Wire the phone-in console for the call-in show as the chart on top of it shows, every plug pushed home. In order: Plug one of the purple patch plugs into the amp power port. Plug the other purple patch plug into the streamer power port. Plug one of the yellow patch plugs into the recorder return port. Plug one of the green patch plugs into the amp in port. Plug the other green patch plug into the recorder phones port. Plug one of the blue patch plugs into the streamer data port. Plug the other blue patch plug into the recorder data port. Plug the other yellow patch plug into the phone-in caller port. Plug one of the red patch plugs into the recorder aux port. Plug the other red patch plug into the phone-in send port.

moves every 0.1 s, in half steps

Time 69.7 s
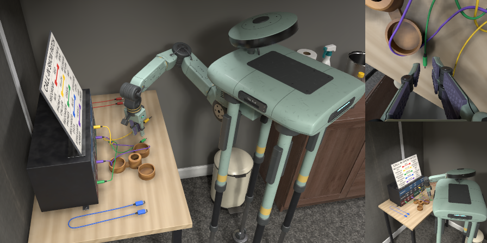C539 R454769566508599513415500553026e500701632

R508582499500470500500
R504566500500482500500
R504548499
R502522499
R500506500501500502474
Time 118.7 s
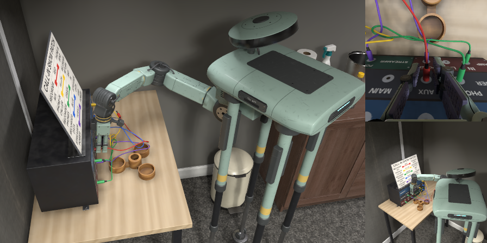C539 R418755526485599497524500403026e474710603

R520470507
R526448526500514500500
R522436556499534498500
R515432580499552498500
R506436597500564500500
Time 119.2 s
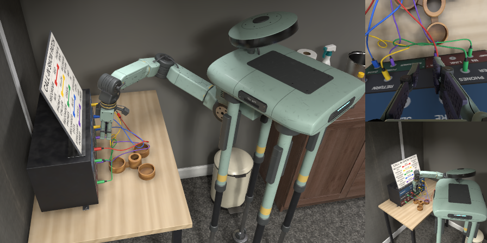C539 R423741536484599500501500400026e480702610

R500440608500570500500
R499446610499568498500e542472539
R498454615501564497500e542478539
R499466617502558499500
R499480621502550499500
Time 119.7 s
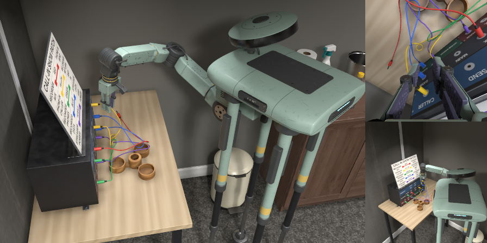C539 R423728566487599508444500417026e492695622

R499492623502544499500
R498498624500540500500
R499498621500536500500
R499510623502536499500
R499526612502532499500
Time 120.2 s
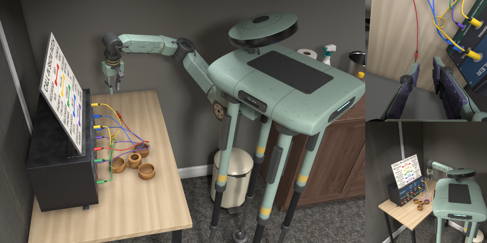C539 R423727599491599512418500443026e503695633

R498554593503528501500
R499586563501520502500
R500606532500510500500
R501610513
R501598502
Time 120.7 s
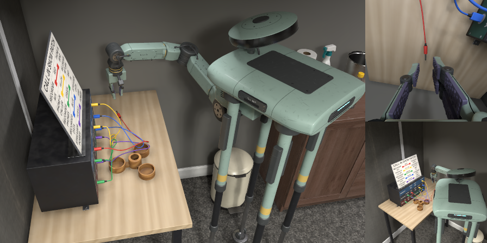C539 R423750614494599514410500457026e508706640

R500580500
R499550498
R499522498
hold
R500498500
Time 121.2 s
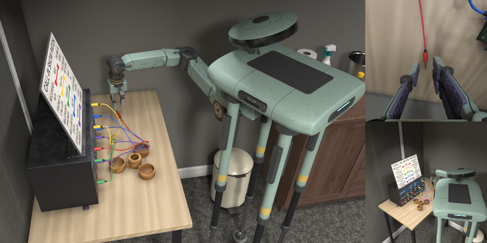C539 R423762614493599514410500457026e509711642

hold
R500514500
R503540501
R503566503
R503582503e502548510
R503576501
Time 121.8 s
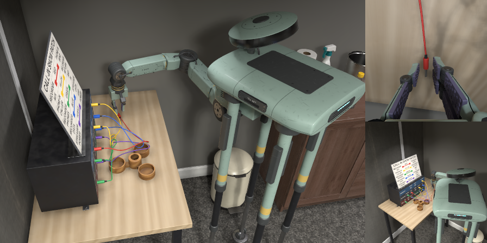C539 R423774614494599514410500457026e509717644

R502558499
R500532500
R500516500
R500504500
R500504500500500500474
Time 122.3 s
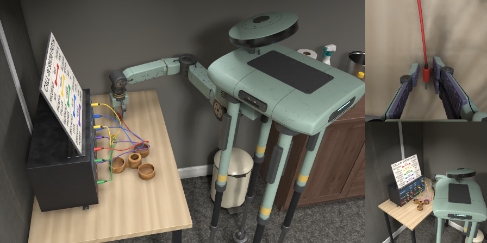C539 R423782614493599514410500457026e509722644

hold
hold
hold
hold
hold
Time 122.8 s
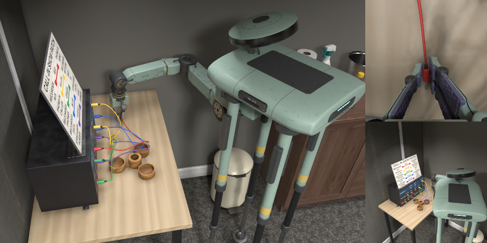C539 R423782614493599514410499457013e509722644

hold
hold
R504480499
R506454493502498499500
R516422485500490500500
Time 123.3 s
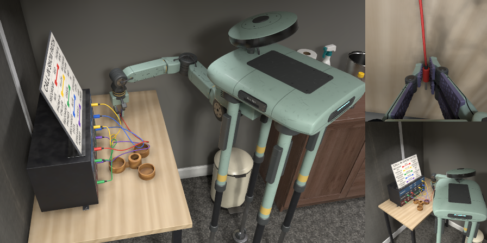C539 R424778614493599514410500456013e509720644

R526404479500482500500
R535396473500474500500
R541396468499466498500
R544398459499460498500
R541406447499456498500
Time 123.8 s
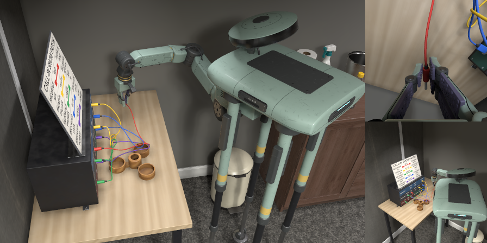C539 R433751606489599512425499434013e516707645

R534418428501450497500
R527432412501446497500
R518446398499444498500e464484474
R512454390499442498500e452488467
R501464390499444498500e443490460
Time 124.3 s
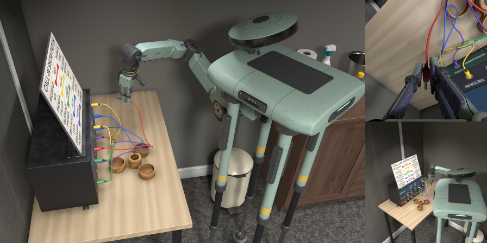C539 R440733582485599506465501406013e510700639

R489468386500444500500
R473478388498446501500
R460488393498448501500
R451504405498456501500
R452518422500466500500
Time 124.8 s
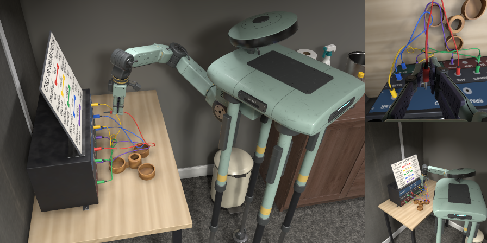C539 R432729554485599499512500401013e492698623

R458534454498480501500
R467542481499492503500
R481528497499498503500
R496512500
hold
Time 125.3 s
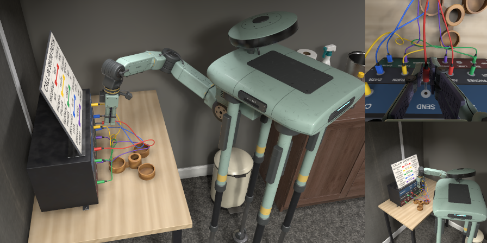C539 R425736547485599497522500402013e486702619

hold
hold
R488498498
R479498496
R479498496
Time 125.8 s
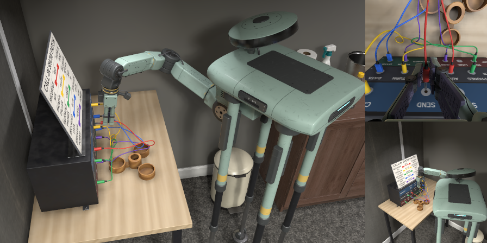C539 R423736547485599497522500402013e485702617

R486500497
R488500498
R488500498
R484500498
R483500496
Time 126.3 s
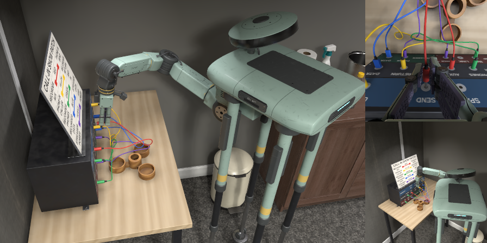C539 R420735546485599497522500402013e483702615

R481500497
R477500496
R477500496
R474500495
R470502495
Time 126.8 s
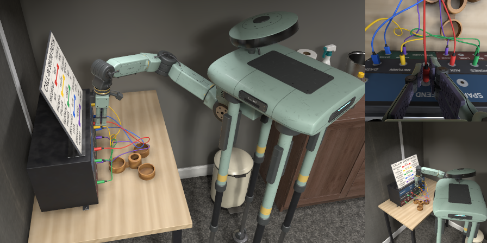C539 R416735545486599497522500402013e481702611

R473502496
R480500497
hold
R489500500
R496500501
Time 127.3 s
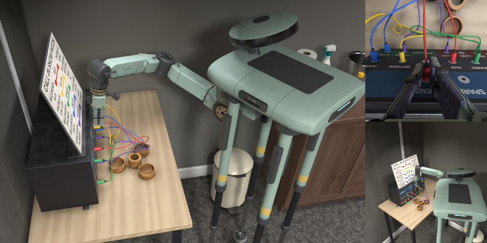C539 R414735545487599497522500402013e480702610

R501500502
R503500501
R503500501
hold
hold
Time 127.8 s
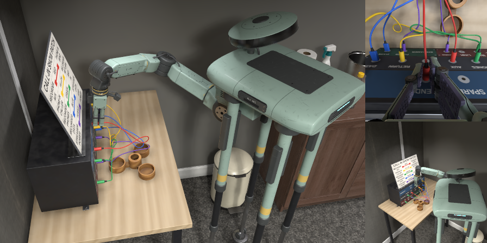C539 R414736545485599497522500402013e481702611

R503500501500502500513
hold
hold
hold
hold
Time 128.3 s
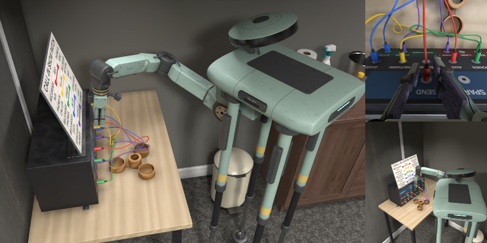C539 R414736545485599497521500402026e481702611

hold
R510488503
R526466505
R551452510
R579450516
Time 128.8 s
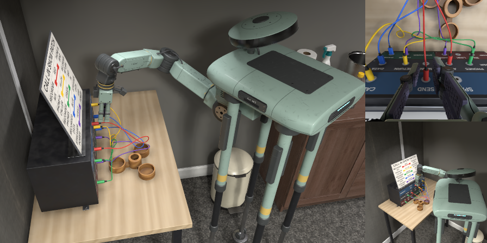C539 R422728546484599497521500402026e484699614

R587460519501500497534
R578470518
R555484513
hold
R504500500
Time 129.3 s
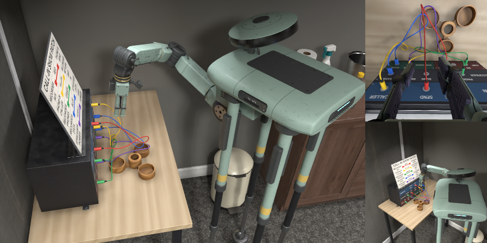C539 R436723550485599497521500402050e492695622

hold
R500500500500500500500
hold
hold
hold
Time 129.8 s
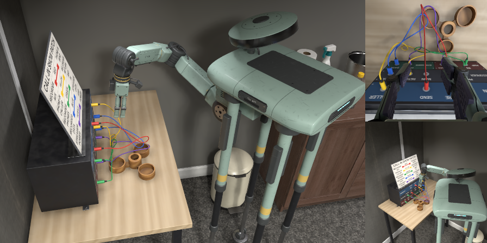C539 R436723550485599497521500402060e492695622

hold
hold
hold
hold
hold
